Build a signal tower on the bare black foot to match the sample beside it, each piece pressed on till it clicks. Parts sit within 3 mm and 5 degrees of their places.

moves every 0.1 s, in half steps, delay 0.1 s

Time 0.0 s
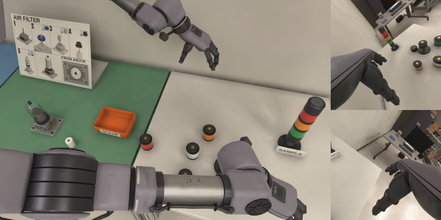C554 R553666297500600500595500470096t515488623i526605624m505606625r484606622l460602603e456586282 L517657417500600500405500530096t515512623i526395624m505394625r484394622l460398603e422579451

hold
B501501495
B505504483
B510509468
B516512453
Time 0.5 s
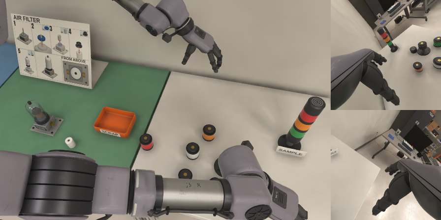C554 R553666290500600500594500465096t515488623i526605624m505606625r484606622l460602603e456586280 L524658412500600500406500535096t515512623i526395624m505394625r484394622l460398603e431579450

B519515442
B521516435
B521516433
B521516434
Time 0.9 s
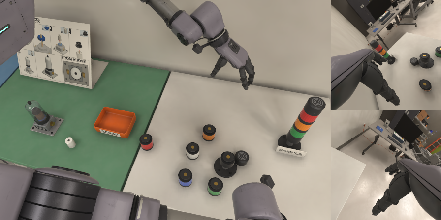C554 R554666264500600500585500448096t515488623i526605624m505606625r484606622l460602603e457586273 L548657389500600500415500552096t515512623i526395624m505394625r484394622l460398603e465579444

B519515441
B515512451
B510508466
B505504482
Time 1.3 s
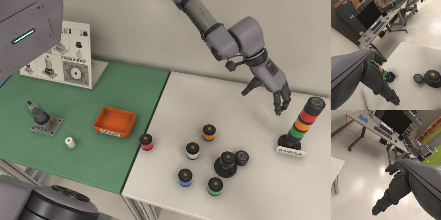C554 R551666243500600500576500435096t515488623i526605624m505606625r484606622l460602603e456586267 L565657367500600500424500565096t515512623i526395624m505394625r484394622l460398603e490579435

hold
hold
hold
hold
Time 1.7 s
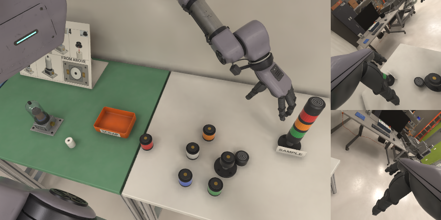C554 R551666242500600500576500435096t515488623i526605624m505606625r484606622l460602603e456586266 L565657366500600500424500565096t515512623i526395624m505394625r484394622l460398603e491579435

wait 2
Lr501508501l500501501
Lr503538496l504520506
Lr505562470l511551497
Lr504553450l512561470
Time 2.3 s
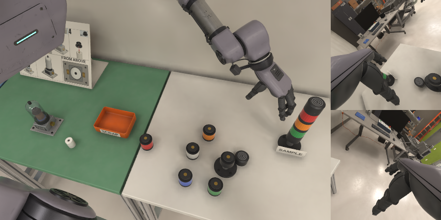C554 R551666242500600500576500435096t515488623i526605624m505606625r484606622l460602603e456586266 L565657366500600500424500565096t515512623i526395624m505394625r487435615l466423609e491579435

Lr501526455l507539452
Lr500504474l502513464
Ll500501485
Lr500500495l500500495
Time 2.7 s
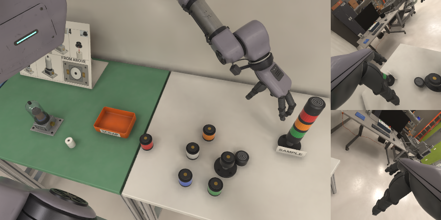C554 R551666242500600500576500435096t515488623i526605624m505606625r484606622l460602603e456586266 L565657366500600500424500565096t515512623i526395624m505394625r489460568l473463563e491579435

L495506494t500497501i500503501m500503500r500500498
L485514487500504500500t500493501i499507501m500507500
L474526475500506500500t500491501i499509501m500510500
L466538466500504500500t500490500i499510500m500511500
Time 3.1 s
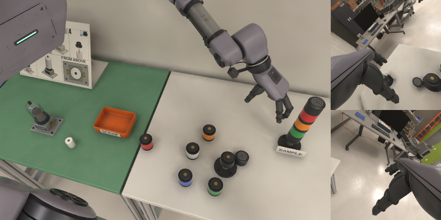C554 R551666243500600500576500435096t515488623i526605624m505606625r484606622l460602603e456586266 L562661363500600500426500567089t515505624i525402626m505401625r489460566l473463560e487585432

L457546455500504500500t500495500i500504500m500505500
L451552450500506500500t500495500i500504500m500505500
L449556447500506500500t500496500i500501500m500501500
L447558448500504500500t500490501i500504500m500505500r500500498l500499498
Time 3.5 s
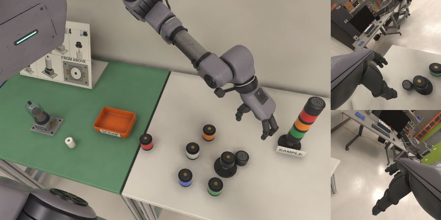C554 R551666242500600500576500435096t515488623i526605624m505606625r484606622l460602603e456586266 L552672353500600500428500570075t515498624i525408626m505408625r489460566l473463560e472603418

L446556446500504500500t500499500i500501500m500502500r500500501l500500499
L446558446500504500500t500497500m500502500r500500501
L447556445500506500500t500503500i500500499r500500501l500500501
L447558445t500502500
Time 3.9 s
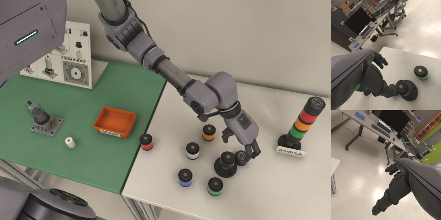C554 R551666242500600500576500435096t515488623i526605624m505606625r484606622l460602603e456586266 L540685341500600500431500572070t515494625i524409626m505410625r489460566l473463559e459613401

L449558447500504500500
L450556448500506500500m500499500
L455554454500506500500i500500501
L466550466500504500500
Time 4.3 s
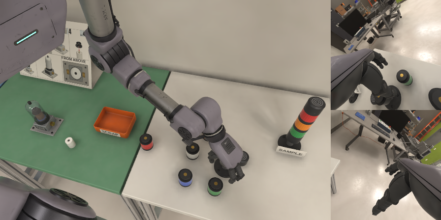C554 R551666242500600500576500435096t515488623i526605624m505606625r484606622l460602603e456586266 L529697329500600500434500575072t515496625i524410625m505410625r489460566l473462560e450618386

L481540482500504500500
L492530491500504500500
L499518499500504500500
hold
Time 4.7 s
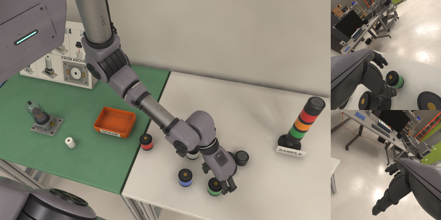C554 R551666242500600500576500435096t515488623i526605624m505606625r484606622l460602603e456586266 L526704327500600500436500577072t515496625i524410626m505409625r489460566l473462560e450619382

hold
hold
hold
L500514500
L501528499t500499500m500502500
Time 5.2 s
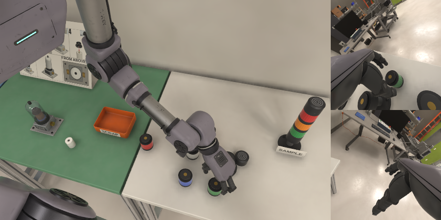C554 R551666242500600500576500435096t515488623i526605624m505606625r484606622l460602603e456586266 L526706327500600500436500577072t515496625i524410626m505409625r489460566l473462560e451619381

L503536497t500500499i500499500m500501500
L503540500t500494500i500502500m500503500r500500499l500500499
L500534500t500499500i500500499m500501500r500500499l500501500
L500522500t500497500i500503500m500504500r500500501l500501500
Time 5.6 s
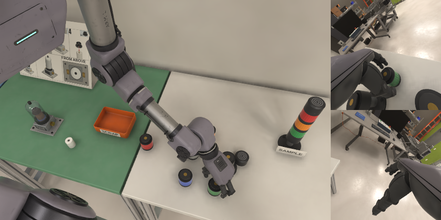C554 R551666242500600500576500435096t515488623i526605624m505606625r484606622l460602603e456586266 L527714327500600500436500577067t515493624i524411626m505412625r489460566l473463559e454620378

L500510500t500499500i500499500m500501500r500500501l500500501
L500502500t500488500i500505501m500505500r500500499l500499499
Lt500499500i500501500m500501500r500500499l500499500
Lt500498500i500504500m500504500
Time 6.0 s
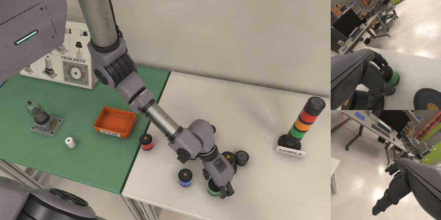C554 R551666242500600500576500435096t515488623i526605624m505606625r484606622l460602603e456586266 L527715327500600500436500577057t515487625i524414626m505415625r489460565l473462559e455620377

Lt500498500i499506500m500506500r500500501
Lt500493500i499509500m500510500
Lt500490500i499511500m500511500
Lt500490500i499511500m500505500
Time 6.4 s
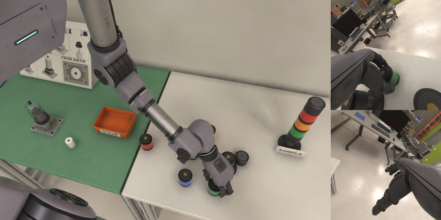C554 R551666242500600500576500435096t515488623i526605624m505606625r484606622l460602603e456586266 L527715327500600500436500577047t515484624i523421626m505423625r489460566l473462559e455620377

Lt500502500i499505500m500500499
Lt500494499i500504499m500505499r500500499
Lt501481496i499509498m500511497r500500497l500500498
Lt503468492i499514497m500515496
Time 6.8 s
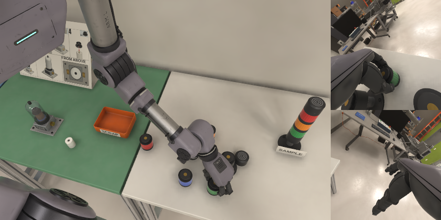C554 R551666242500600500576500435096t515488623i526605624m505606625r484606622l460602603e456586266 L527715327500600500436500577042t515483625i523426626m505426625r489460565l473462559e455620377

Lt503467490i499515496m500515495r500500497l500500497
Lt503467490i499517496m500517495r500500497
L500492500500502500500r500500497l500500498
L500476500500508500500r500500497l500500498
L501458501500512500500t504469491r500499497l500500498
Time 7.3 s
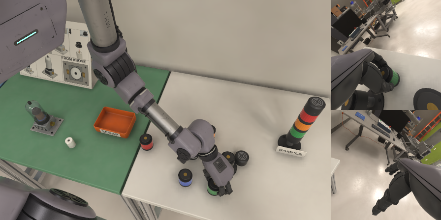C554 R551666242500600500576500435096t515488623i526605624m505606625r484606622l460602603e456586266 L526714327500600500438500578041t514481624i523426625m505426625r489460561l473462556e454619379

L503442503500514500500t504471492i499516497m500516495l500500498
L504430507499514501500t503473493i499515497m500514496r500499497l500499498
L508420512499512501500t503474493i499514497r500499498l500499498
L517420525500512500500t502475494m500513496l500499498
